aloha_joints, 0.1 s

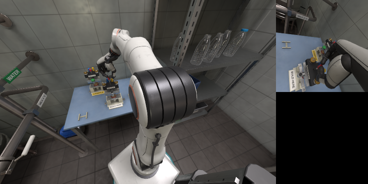R joints 23 -5 101 10 71 -77, 559 -91 1067, -1 -1 -100, 91 42 -1, 1, tips 25 50 155, 26 80 157, 9 64 90, -15 60 80, -31 59 72. Torso joints 391. Base. Camera 3 103 1461, 54 -46 -70, -65 -76 0
[0.401, -0.083, 1.769, 0.182, 1.245, -1.352, 0.01, 0.025, 0.050, 0.155, 0.026, 0.080, 0.157, 0.009, 0.064, 0.090, -0.015, 0.060, 0.080, -0.031, 0.059, 0.072, 0.391, 0.000, 0.000, 0.000]

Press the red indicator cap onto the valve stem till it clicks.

[0.399, -0.083, 1.795, 0.209, 1.215, -1.361, 0.00, 0.025, 0.055, 0.153, 0.027, 0.075, 0.155, 0.009, 0.064, 0.090, -0.015, 0.061, 0.080, -0.031, 0.059, 0.072, 0.391, 0.000, 0.000, 0.000]
